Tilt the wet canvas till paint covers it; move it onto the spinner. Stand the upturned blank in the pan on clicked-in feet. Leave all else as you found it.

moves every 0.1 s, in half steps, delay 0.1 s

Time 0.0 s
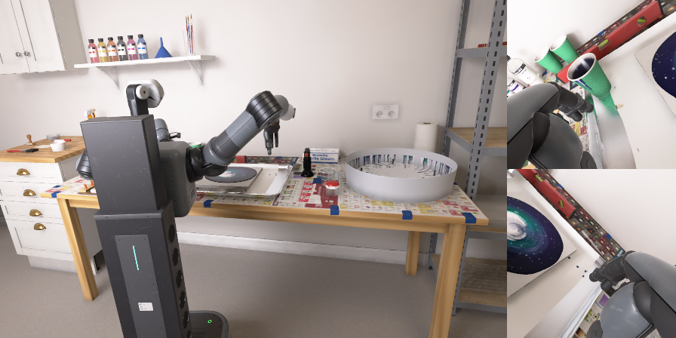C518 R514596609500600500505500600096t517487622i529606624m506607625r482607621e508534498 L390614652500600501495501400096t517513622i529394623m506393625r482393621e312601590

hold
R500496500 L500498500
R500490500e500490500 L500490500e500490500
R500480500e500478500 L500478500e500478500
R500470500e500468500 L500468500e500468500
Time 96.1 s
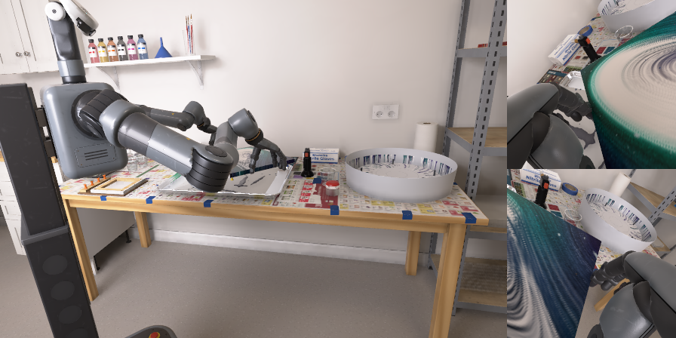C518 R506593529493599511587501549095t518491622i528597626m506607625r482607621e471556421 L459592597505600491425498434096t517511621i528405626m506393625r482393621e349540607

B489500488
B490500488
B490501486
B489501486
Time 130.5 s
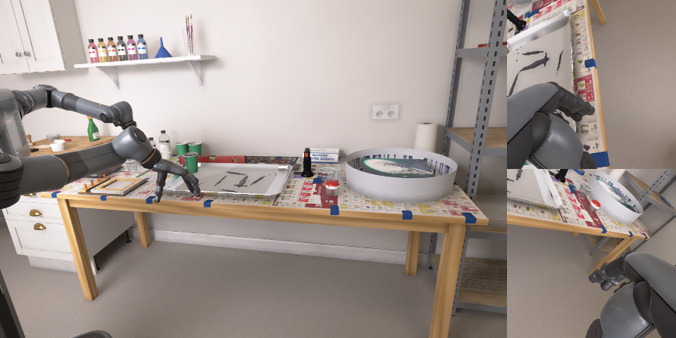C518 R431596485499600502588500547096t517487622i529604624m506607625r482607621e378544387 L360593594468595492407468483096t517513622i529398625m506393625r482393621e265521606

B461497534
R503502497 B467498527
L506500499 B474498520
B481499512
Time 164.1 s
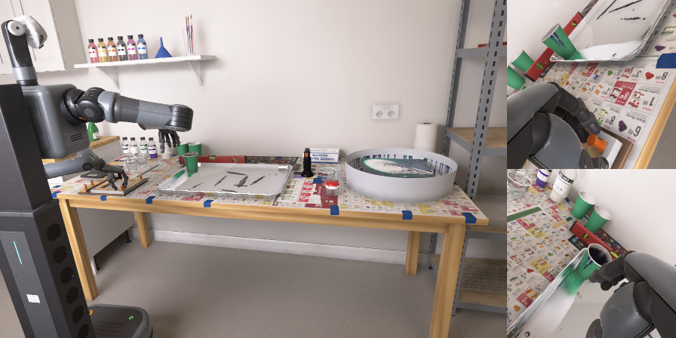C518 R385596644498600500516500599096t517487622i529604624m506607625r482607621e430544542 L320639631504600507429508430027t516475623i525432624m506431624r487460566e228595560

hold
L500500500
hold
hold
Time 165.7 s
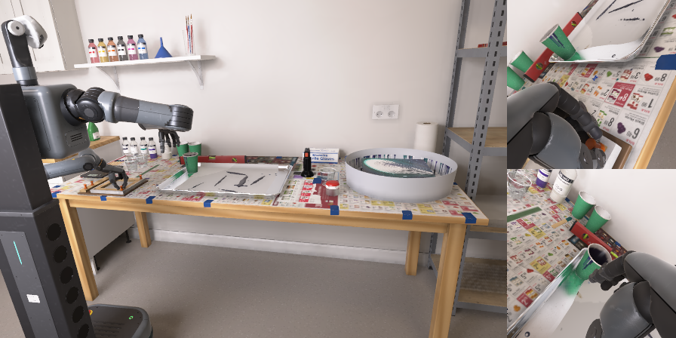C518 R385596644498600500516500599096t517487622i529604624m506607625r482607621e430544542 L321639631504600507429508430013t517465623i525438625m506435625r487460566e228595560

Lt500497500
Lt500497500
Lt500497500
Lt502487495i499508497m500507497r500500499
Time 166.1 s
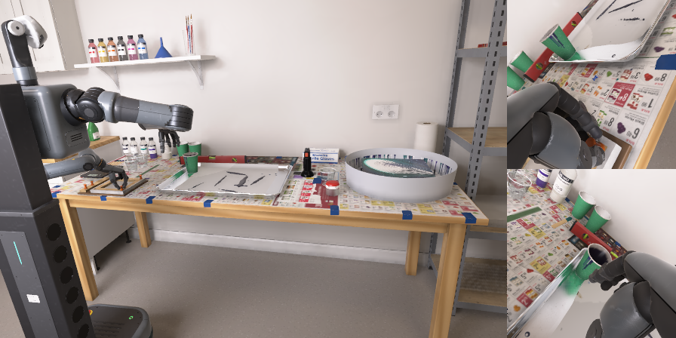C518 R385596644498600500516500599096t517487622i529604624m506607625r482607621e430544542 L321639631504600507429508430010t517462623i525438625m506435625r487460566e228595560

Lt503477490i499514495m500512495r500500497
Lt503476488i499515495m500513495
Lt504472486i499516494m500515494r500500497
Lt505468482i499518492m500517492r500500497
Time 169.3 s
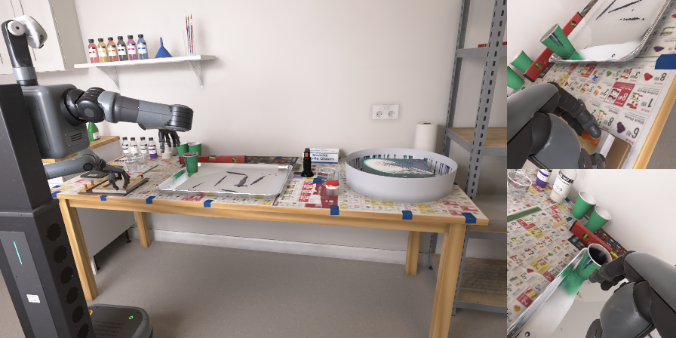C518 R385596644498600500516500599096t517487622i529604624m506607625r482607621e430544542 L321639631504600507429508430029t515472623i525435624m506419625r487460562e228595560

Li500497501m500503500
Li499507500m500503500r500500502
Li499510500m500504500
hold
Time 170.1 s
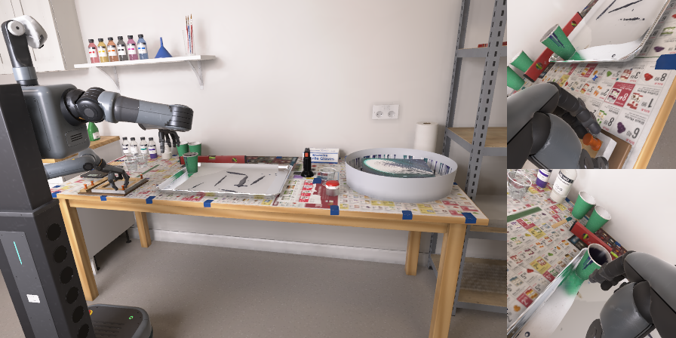C518 R385596644498600500516500599096t517487622i529604624m506607625r482607621e430544542 L321639631504600507429508430030t516475623i525431625m506425625r487460567e228595560

L481464510m500499500
L460468524m500501500
L437480539m500502500
L419492547m500504500
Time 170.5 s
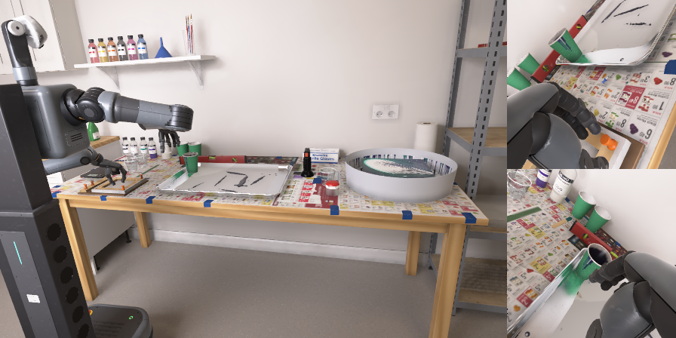C518 R385596644498600500516500599096t517487622i529604624m506607625r482607621e430544542 L316632633504600507429508430030t516475623i525431625m506426625r487460567e224594561

L411500551m500504500
L409502554m500504500
L407502556
L410502553m500501500
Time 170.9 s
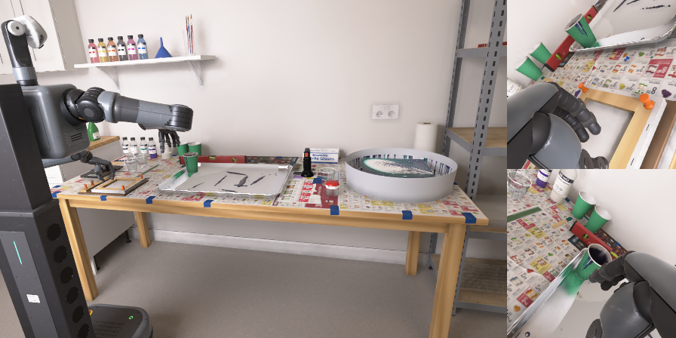C518 R385596644498600500516500599096t517487622i529604624m506607625r482607621e430544542 L297631644504600507429508430028t516475623i525431625m506430625r487460567e212587564

L409502554
L410502553
L415502549
L430502541
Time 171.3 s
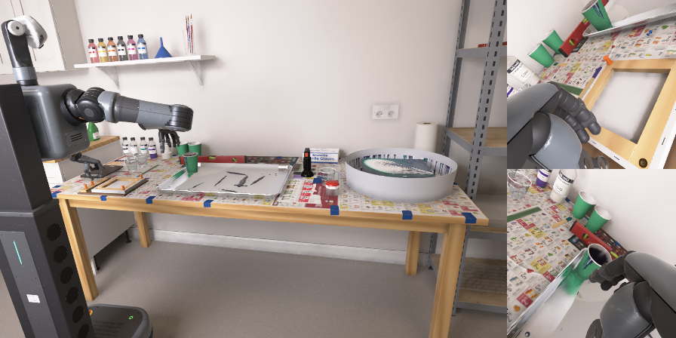C518 R385596644498600500516500599096t517487622i529604624m506607625r482607621e430544542 L277631656504600507429508430027t516475623i525431625m506431625r487460567e202578567

L451500527
L474500515
L491500505
hold
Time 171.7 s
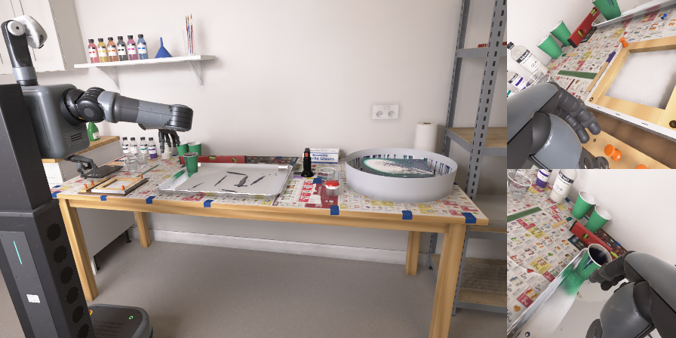C518 R385596644498600500516500599096t517487622i529604624m506607625r482607621e430544542 L266631662504600507429508430027t516475623i525431625m506431625r487460567e197572569

hold
hold
hold
L503508497
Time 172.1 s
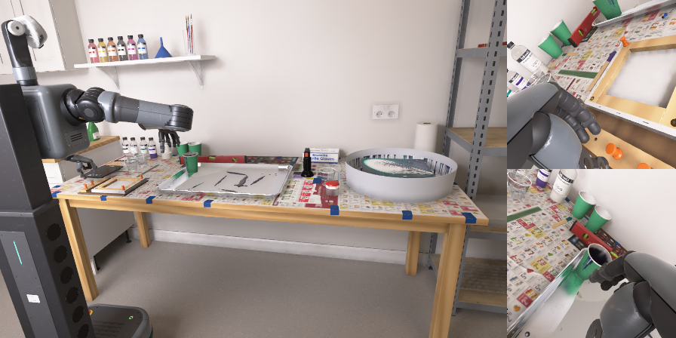C518 R385596644498600500516500599096t517487622i529604624m506607625r482607621e430544542 L266631662504600507429508430027t516475623i525431625m506431625r487460567e197572569

L507516495
L507522495
L504524495
L503524497
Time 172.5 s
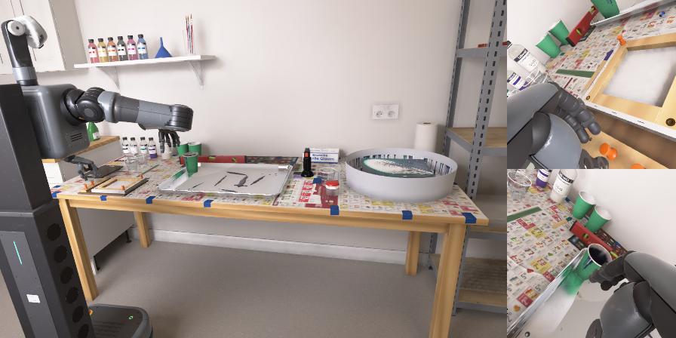C518 R385596644498600500516500599096t517487622i529604624m506607625r482607621e430544542 L267634661504600507429508430027t516475623i525431625m506431625r487460567e198574569

L503524497
L501518498
L500512500
L500506500
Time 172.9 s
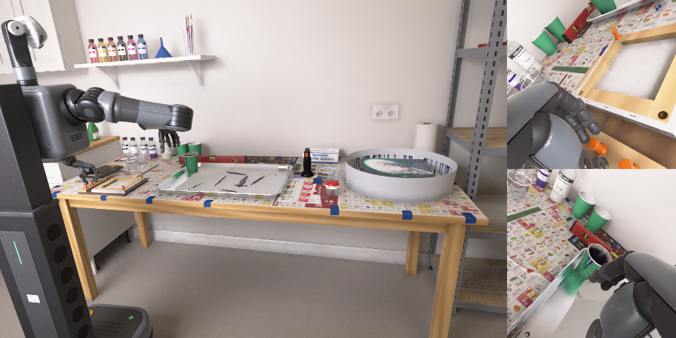C518 R385596644498600500516500599096t517487622i529604624m506607625r482607621e430544542 L267639661504600507429508430027t516475623i525431625m506431625r487460567e200575568

hold
hold
hold
Lt500496501i499506500m500505500
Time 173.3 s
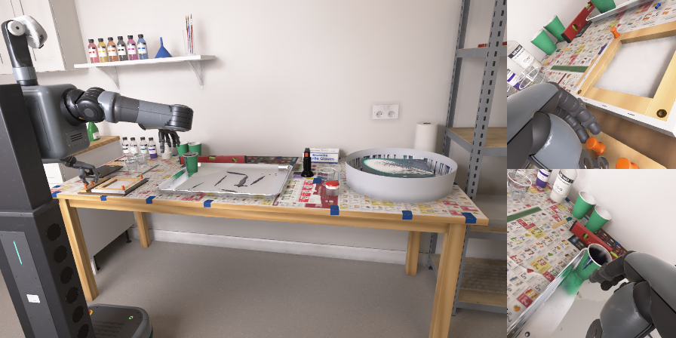C518 R385596644498600500516500599096t517487622i529604624m506607625r482607621e430544542 L267640661504600507429508430027t516475623i525431625m506431625r487460567e200576568

hold
Lt500496500i499507499m500505500
Lt500494500i499507500m500505500
Lt500494500m500505500
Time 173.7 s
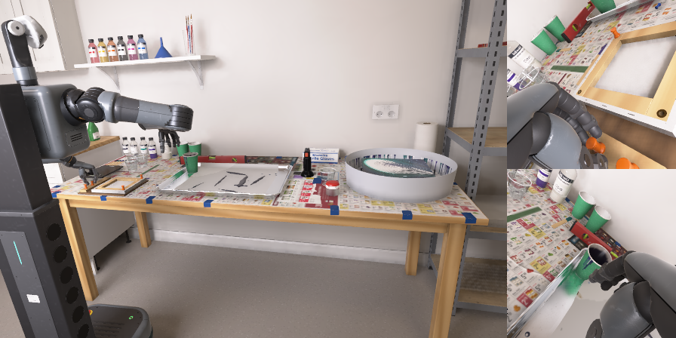C518 R385596644498600500516500599096t517487622i529604624m506607625r482607621e430544542 L267640661504600507429508430018t516471624i525437625m506436625r487460567e200576568

Li500505500m500505500
Lt500494500i499507500m500505500
Lt501490497i499506498m500504498
Lt504470487i499516493m500513493r500500498
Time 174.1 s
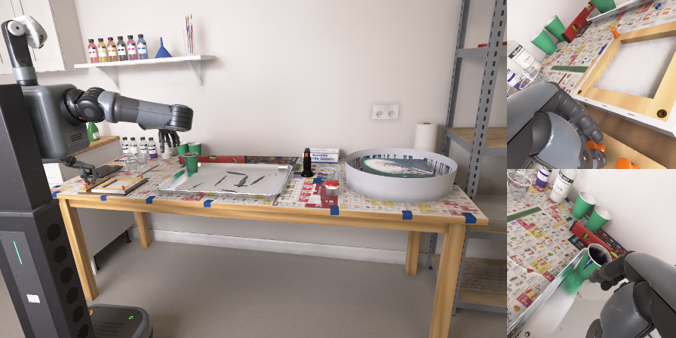C518 R385596644498600500516500599096t517487622i529604624m506607625r482607621e430544542 L267640661504600507429508430009t516467624i524443626m506441625r487460567e200576568

Lt508454471i498524486m500522486r500500497
Lt509452467i498527484m500524484
Lt509453468i498528485m500526484r500500497
Lt510455469m500528483r500500497
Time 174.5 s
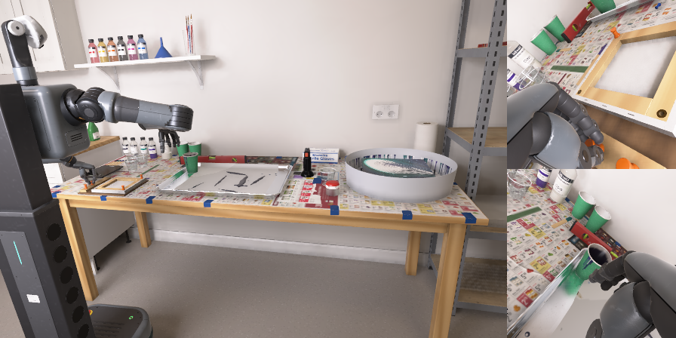C518 R385596644498600500516501599096t517487622i529604624m506607625r482607621e430544542 L267640661504600507429508430003t515462623i524444625m506440625r487460564e200576568

Lt511456470m500530482
L499500502i498525486m500531480r500500497
hold
hold
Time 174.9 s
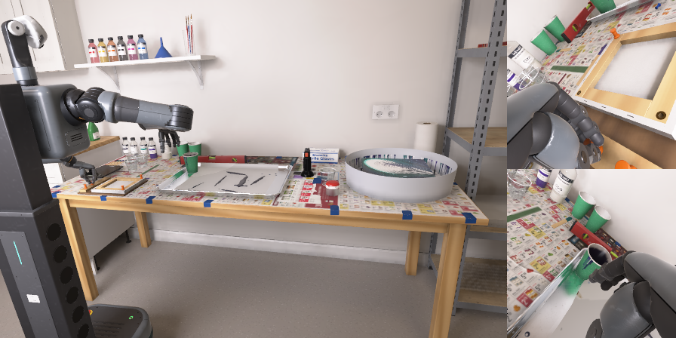C518 R385596644498600500516500599096t517487622i529604624m506607625r482607621e430544542 L267640661504600507429508430001t513460622i524448624m506438626r487460561e200576568

Lt508471485i499515493m500521489
Lt501495499i500503499m500504499r500500501
Lt500501500i500499500m500499500
Lt500501500i500498500m500499500
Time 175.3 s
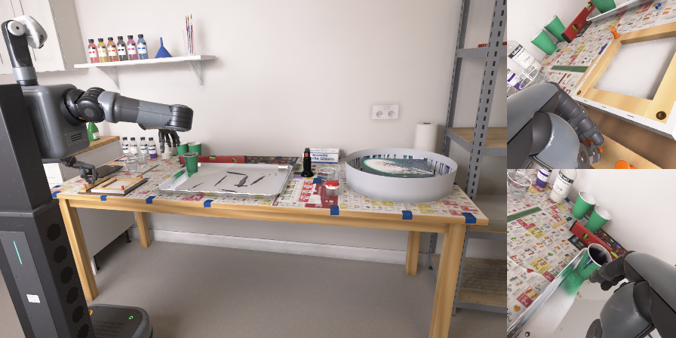C518 R385596644498600500516500599096t517487622i529604624m506607625r482607621e430544542 L267640661504600507429508430002t513461622i524447624m506438626r487460560e200576568

Lt501501499i500497500m500499499
Lt501501499i500497500m500499499
Lt502508500i501489500m500495498r500500502
Lt503512501i502483500m500492498r500500504
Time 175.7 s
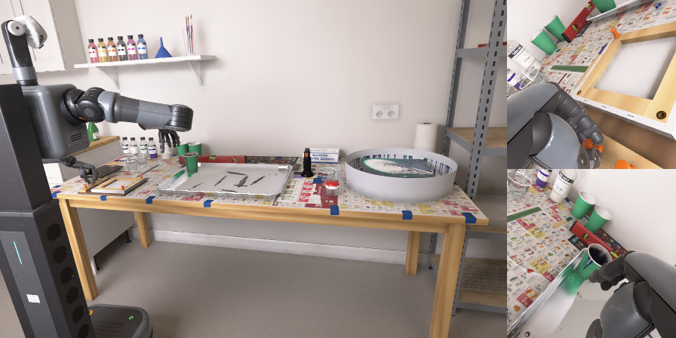C518 R385596644498600500516500599096t517487622i529604624m506607625r482607621e430544542 L267640661504600507429508430006t513463622i524446624m506435626r487460560e200576568

Li501487501m500494499r500500505
Lt502506501i500495501m500499500
Lt501502501m500503500r500500502
Lr500500501
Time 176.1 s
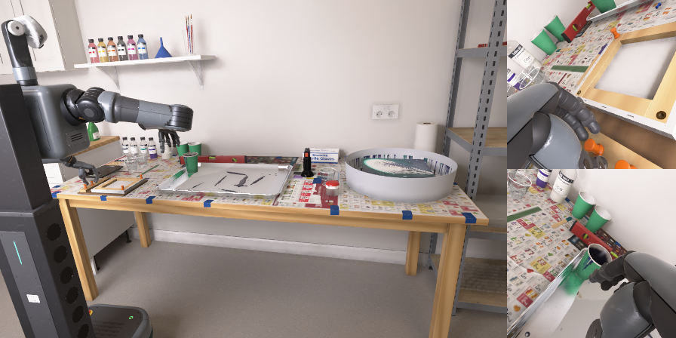C518 R385596644498600500516500599096t517487622i529604624m506607625r482607621e430544542 L267640661504600507429508430029t516474623i526430624m506428624r487460565e200576568

Lm500502500r500500501
hold
hold
hold
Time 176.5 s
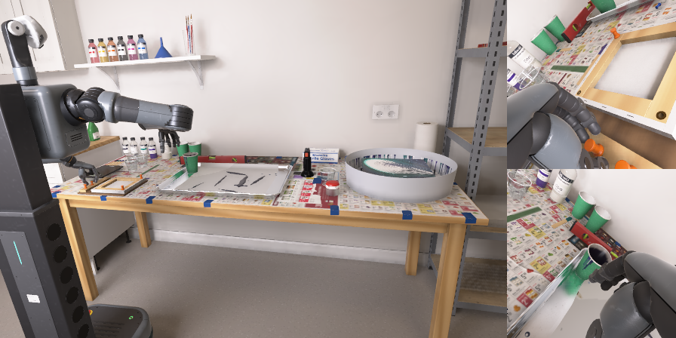C518 R385596644498600500516500599096t517487622i529604624m506607625r482607621e430544542 L267640661504600507429508430027t516475624i525432625m506431624r487460566e200576568

hold
hold
L496500502
L495500503
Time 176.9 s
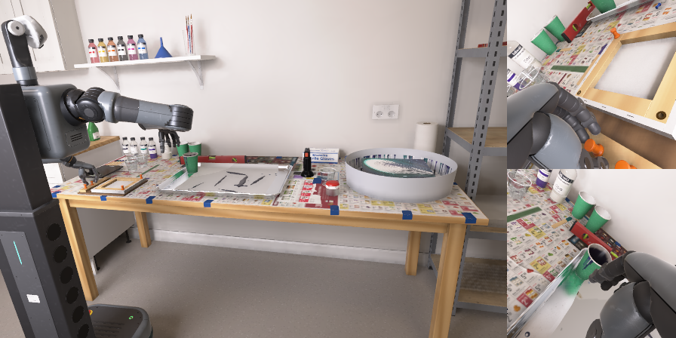C518 R385596644498600500516500599096t517487622i529604624m506607625r482607621e430544542 L267640661504600507429508430027t516475624i525432625m506431624r487460567e200576568

hold
hold
hold
Lt500495500i500505500m500505500
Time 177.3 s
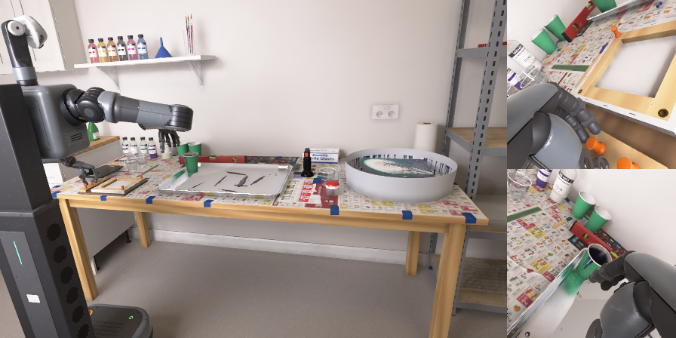C518 R385596644498600500516500599096t517487622i529604624m506607625r482607621e430544542 L266640662504600507429508430027t516475624i525432625m506431624r487460567e200575569

hold
Lt500495500i500505500m500505500
Lt500496500i500505500m500505500
Lt500496500i500505500m500505500
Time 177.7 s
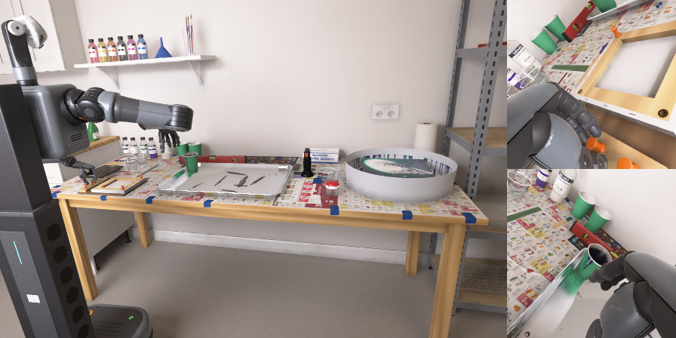C518 R385596644498600500516500599096t517487622i529604624m506607625r482607621e430544542 L266640662504600507429508430018t516471624i525436625m506436624r487460567e200575569

Lt500496500i499505500m500505500
Lt500496500i499506500m500505500
Lt501500500i500501500m500505500
Lt502481493i499510496m500508496r500500499
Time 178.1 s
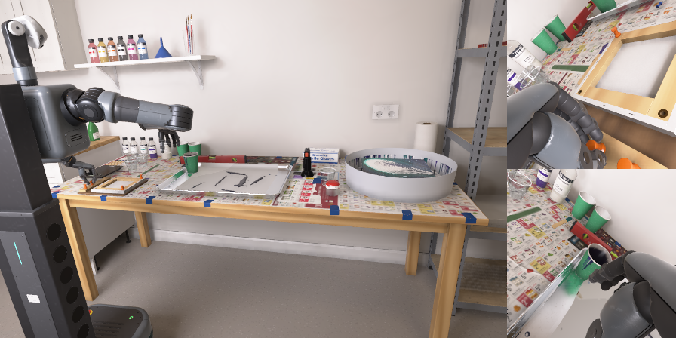C518 R385596644498600500516500599096t517487622i529604624m506607625r482607621e430544542 L267640662504600507429508430009t516467624i525441625m506441625r487460567e200575569

Lt505462481i499519491m500516490r500500497
Lt507456474i498522489m500519487
Lt507459475m500520487r500500497
Lt508459475i498524488m500523486r500500497
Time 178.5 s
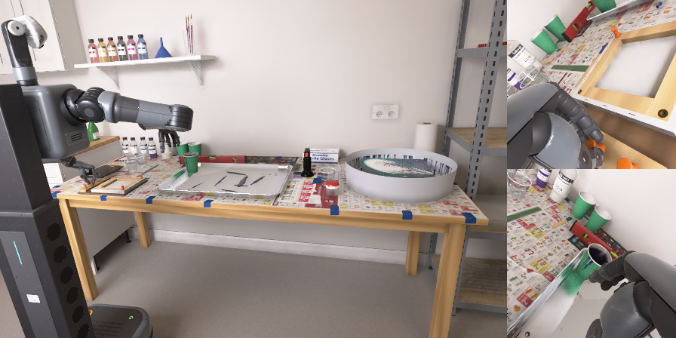C518 R385596644498600500516501599096t517487622i529604624m506607625r482607621e430544542 L267640662504600507429508430004t516463622i524443624m506442624r487460564e200575569

Lt508459475r500500497
Lt508458474i498525487m500524485r500500497
Lt508458473m500525485r500500497
Lt508457473i498526487
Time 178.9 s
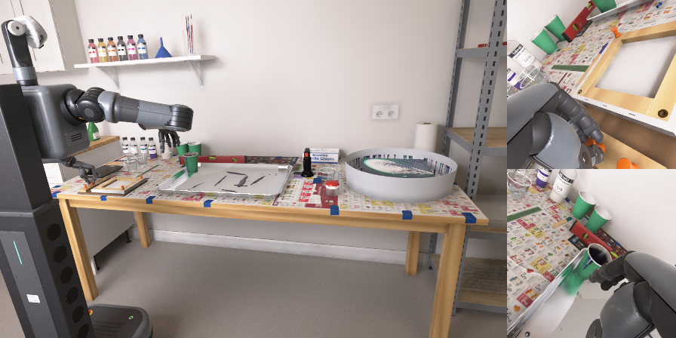C518 R385596644498600500516500599096t517487622i529604624m506607625r482607621e430544542 L267640662504600507429508430003t516462622i524443624m506442625r487460561e200575569

L497496500t509457473m500525484r500499498
L497490500r500499498
L498480499
L503468497
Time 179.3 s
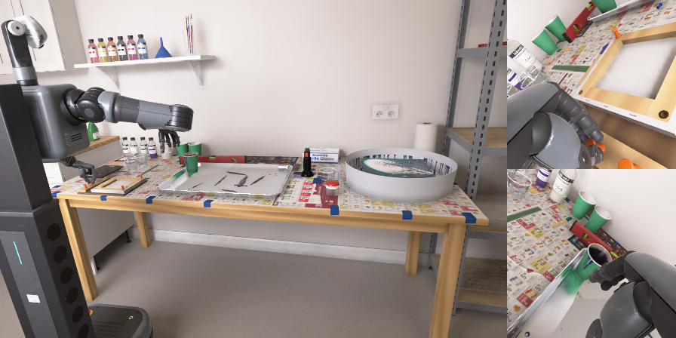C518 R385596644498600500516501599096t517487622i529604624m506607625r482607621e430544542 L266639662504600507429508430003t516462622i524443625m506442625r487459558e199575569

L511462486r500498499
L520464473
L531472456
L543482442
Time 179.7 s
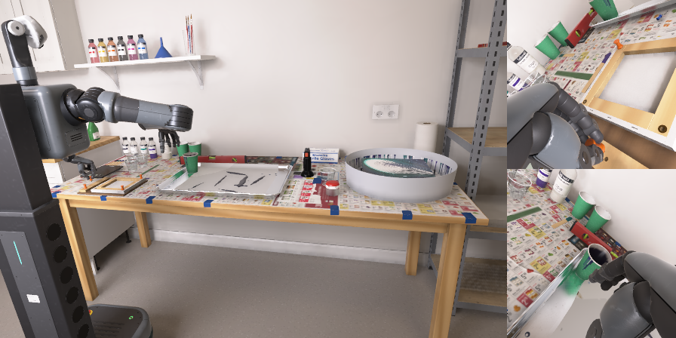C518 R385596644498600500516501599096t517487622i529604624m506607625r482607621e430544542 L269632658504600507429508430003t516462622i524443625m506442625r486457556e198574567

L544498440
L536508450t510456471i498527486m500527483
L525514466
L513514485
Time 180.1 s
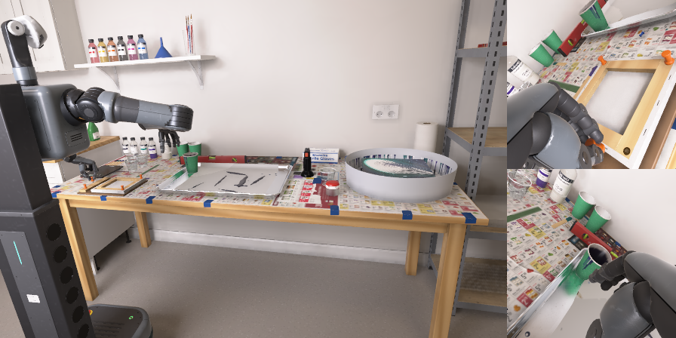C518 R385596644498600500516500599096t517487622i529604624m506607625r482607621e430544542 L277631647504600507429508430003t516462622i524443625m506442625r486457556e199577560

L504512495
hold
hold
hold
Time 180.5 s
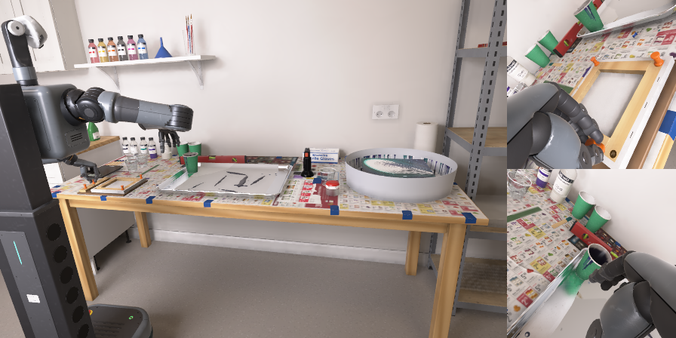C518 R385596644498600500516501599096t517487622i529604624m506607625r482607621e430544542 L279633644504600507429508430003t516462622i524443625m506442625r486457556e200579558

L503506497
L505512494
L504516493
L501514498
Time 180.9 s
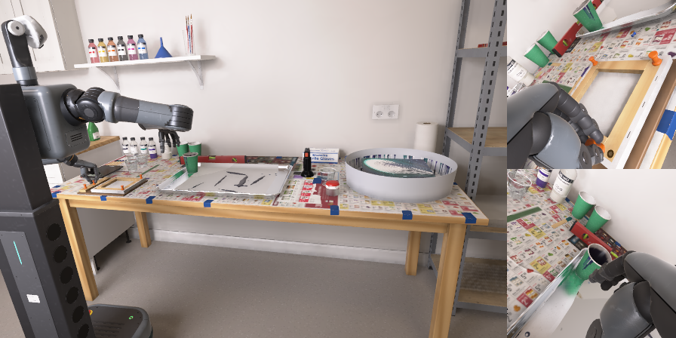C518 R385596644498600500516500599096t517487622i529604624m506607625r482607621e430544542 L280634644504600507429508430003t516462622i524443625m506442625r486457556e201579558

L500510503
L500506503
L500504503
L500504503
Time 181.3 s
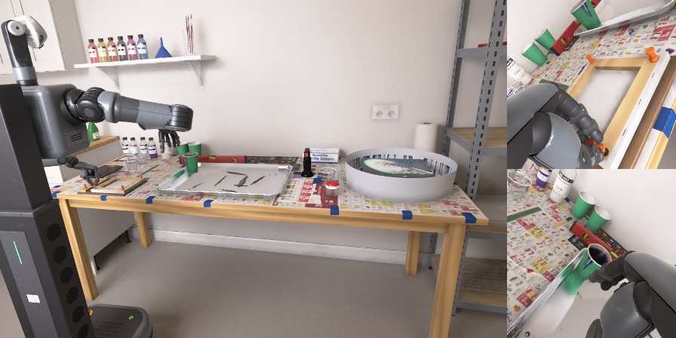C518 R385596644498600500516500599096t517487622i529604624m506607625r482607621e430544542 L280637644504600507429508430003t516462622i524443625m506442625r486457556e202580558

L502506501
L500508500i498527485m500527481
hold
hold
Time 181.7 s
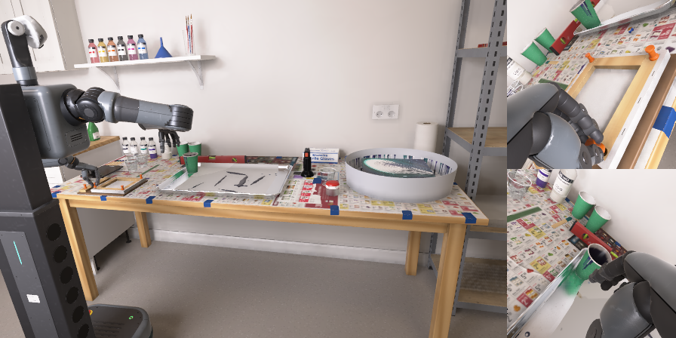C518 R385596644498600500516500599096t517487622i529604624m506607625r482607621e430544542 L280638644504600507429508430003t516462622i524443625m506442625r486457556e202581558

hold
L500510500
L501518498
L500522500
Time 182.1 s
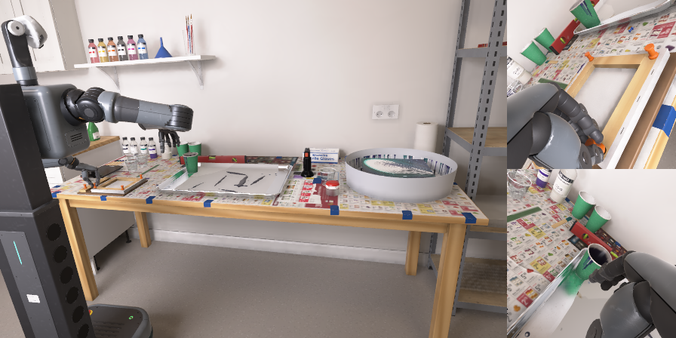C518 R385596644498600500516500599096t517487622i529604624m506607625r482607621e430544542 L280639644504600507429508430003t516462622i524443624m506442625r486457556e203581558

L498526499
L498526499
L498524499t509454469i498526486m500525485
L498512499
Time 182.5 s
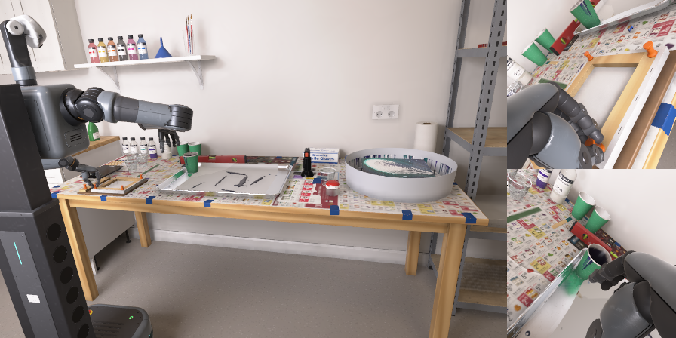C518 R385596643498600500516500599096t517487622i529604624m506607625r482607621e430544542 L280640644504600509429509430003t516463622i524444624m506442624r486457556e203581558

L498498499
L498496499
hold
Lt510459475i498523488m500524485
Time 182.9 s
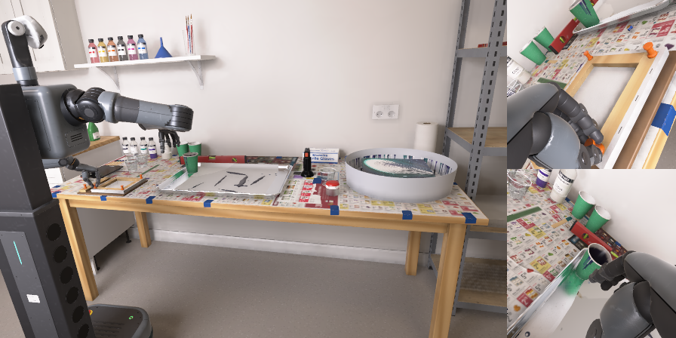C518 R385596644498600500516501599096t517487622i529604624m506607625r482607621e430544542 L280639644504600507429508430003t514462622i524444624m506441625r486457556e203581558

Lt508465481i498519491m500521488
Lt508467483i499518492m500520489
hold
L500504500
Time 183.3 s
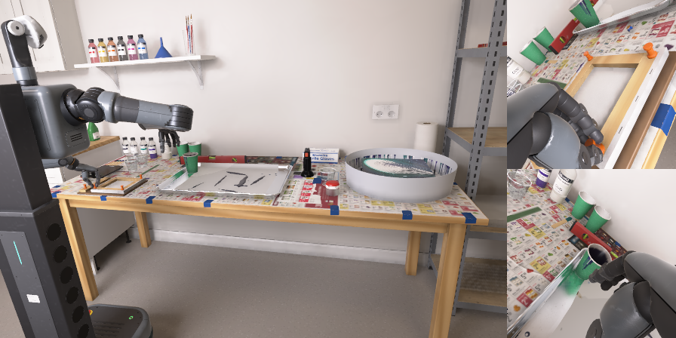C518 R385596644498600500516500599096t517487622i529604624m506607625r482607621e430544542 L280639644504600507429508430004t515463622i524444624m506441625r486457556e203581558

L500512500
L500520500
L500532500t508462478i498521489m500521487
L498536499t509458474i498524488m500523486
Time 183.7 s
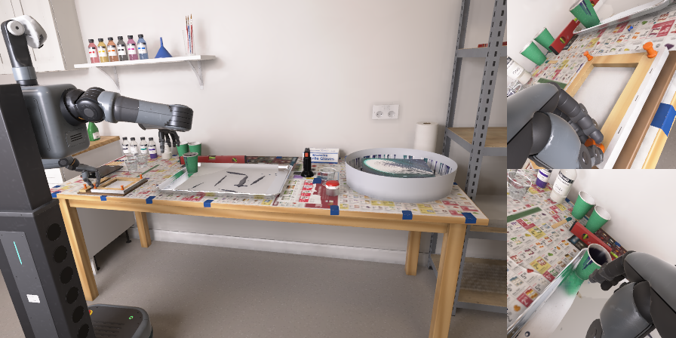C518 R385596644498600500516500599096t517487622i529604624m506607625r482607621e430544542 L280640644504600508429509430004t515463622i524444624m506442625r486457556e203581558

Lt510454469i498525486m500525484
L496522499m500525485
L497504500
L497494500t510455470
